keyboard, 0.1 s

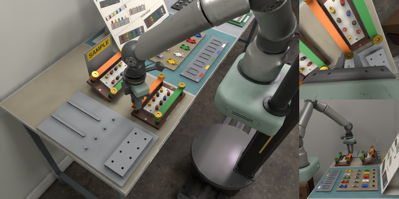R -37 686 559, 0 100 0, 48 0 -88, 25. Base. Camera 755, 1 77 64, 100 -2 0

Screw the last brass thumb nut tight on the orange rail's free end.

> x10
